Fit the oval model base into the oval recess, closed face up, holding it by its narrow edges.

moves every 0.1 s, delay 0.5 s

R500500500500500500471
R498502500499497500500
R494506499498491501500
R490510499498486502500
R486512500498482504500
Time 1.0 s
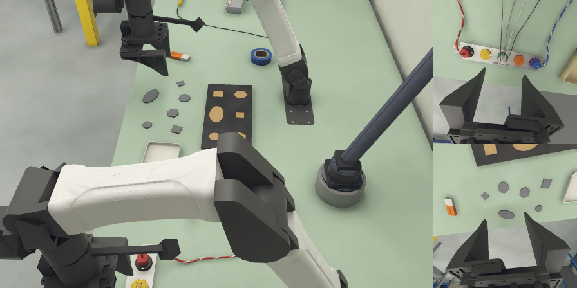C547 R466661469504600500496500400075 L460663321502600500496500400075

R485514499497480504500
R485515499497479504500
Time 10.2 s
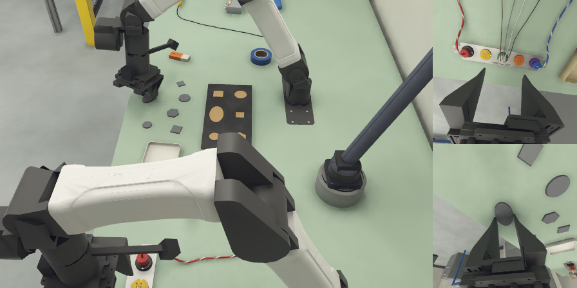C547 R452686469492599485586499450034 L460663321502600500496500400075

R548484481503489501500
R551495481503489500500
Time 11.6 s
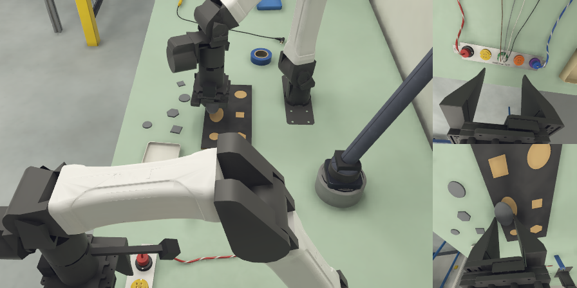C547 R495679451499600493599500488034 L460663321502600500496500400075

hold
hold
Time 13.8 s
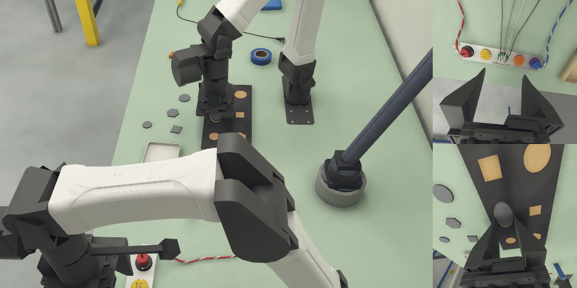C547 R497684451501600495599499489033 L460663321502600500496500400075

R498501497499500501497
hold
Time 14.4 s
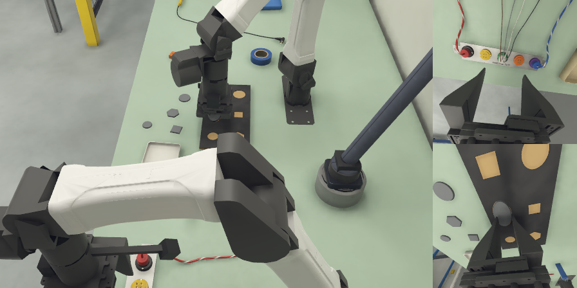C547 R497684450500600496599500488024 L460663321502600500496500400075

R500500500500500500497 L500500500
hold
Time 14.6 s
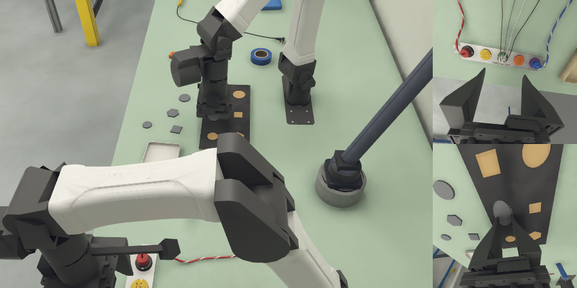C547 R496684450499600496599501488024 L460663321502600500496500400075

R500500499500500500497
hold
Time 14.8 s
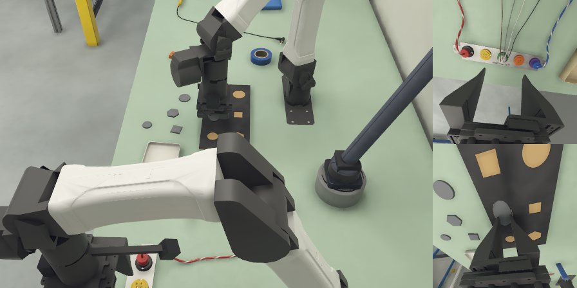C547 R496684450499600496599500489018 L460663321502600500496500400075

R499500499500500500497
hold
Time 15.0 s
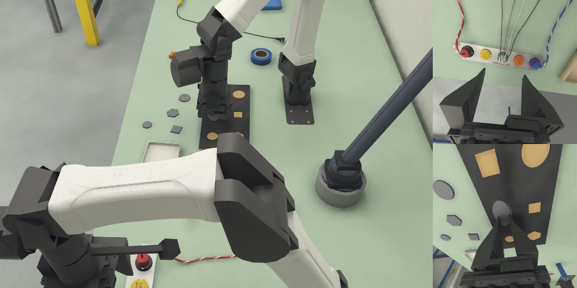C547 R496684450499600496599500489015 L460663321502600500496500400075

R499500500500500500497
hold
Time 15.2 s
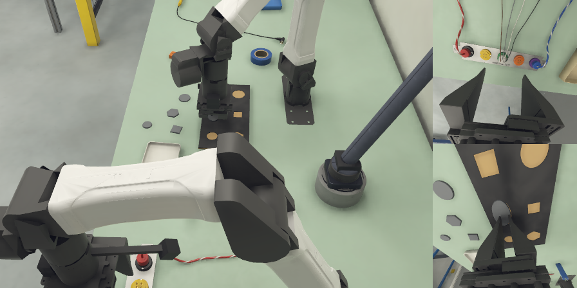C547 R496684450499600496599500488015 L460663321502600500496500400075

R499495499500499501540
R499481499500499501540
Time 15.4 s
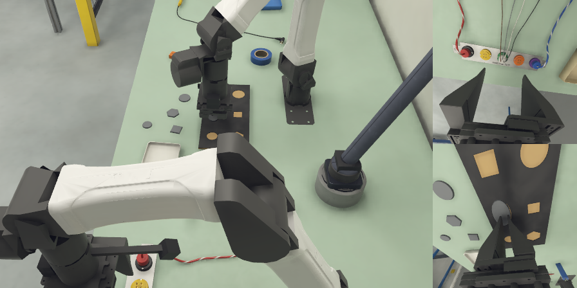C547 R496684450500600496599500488008 L460663321502600500496500400075

R499466500499500501537
R498458499
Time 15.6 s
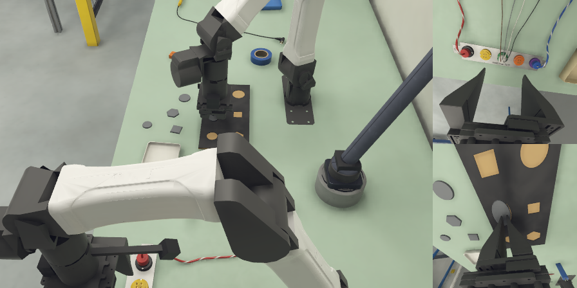C547 R496684450500600496599500488000 L460663321502600500496500400075

R500459499
R500470500
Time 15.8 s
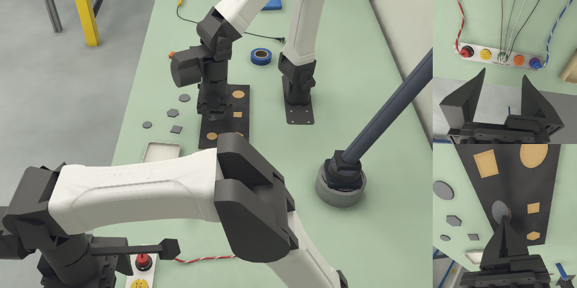C547 R496684450500600496599500488000 L460663321502600500496500400075

R501481501
hold
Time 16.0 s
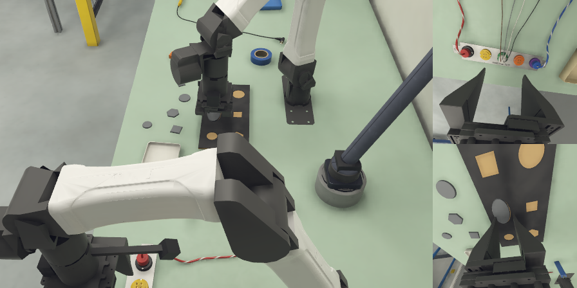C547 R496681450500600496599500488043 L460663321502600500496500400075

hold
R499497499
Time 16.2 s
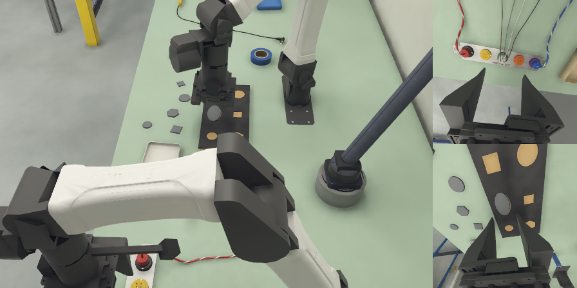C547 R496673449499600495599501488046 L460663321502600500496500400075

hold
hold
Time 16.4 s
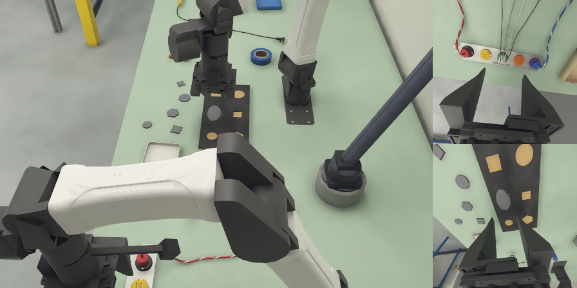C547 R496668450499600495599501488046 L460663321502600500496500400075

hold
hold
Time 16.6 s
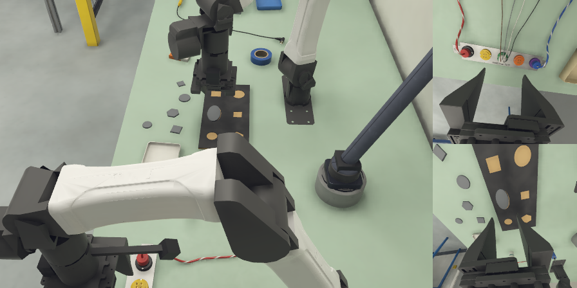C547 R497667450499600496599500488046 L460663321502600500496500400075

hold
hold
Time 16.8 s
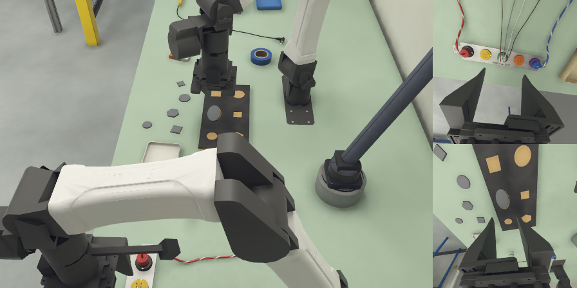C547 R496667450499600496599500489046 L460663321502600500496500400075

hold
hold
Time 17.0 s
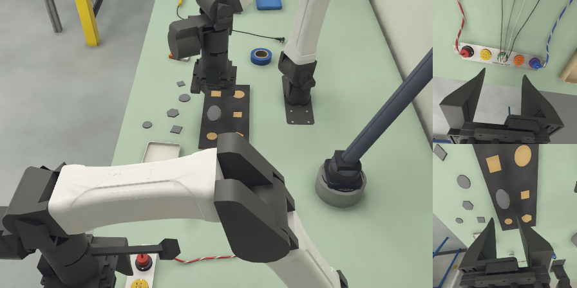C547 R496667450499600496599500489046 L460663321502600500496500400075

hold
hold
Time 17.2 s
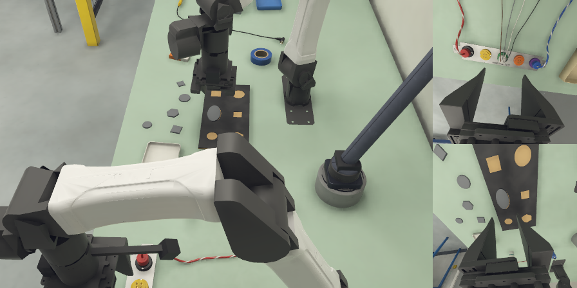C547 R496667450499600496599500489046 L460663321502600500496500400075

hold
hold
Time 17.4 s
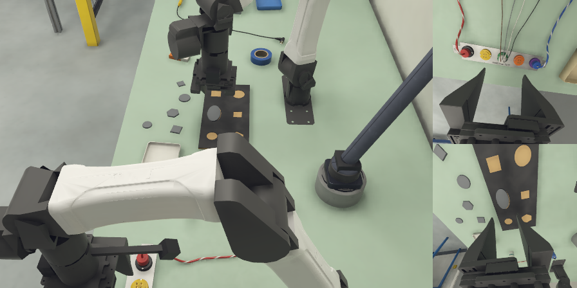C547 R496667450499600496599500489046 L460663321502600500496500400075

hold
hold
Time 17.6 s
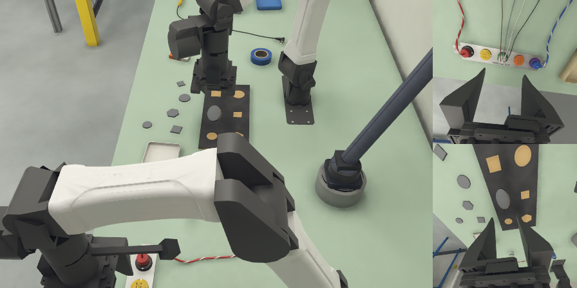C547 R496667450499600496599500489046 L460663321502600500496500400075

done
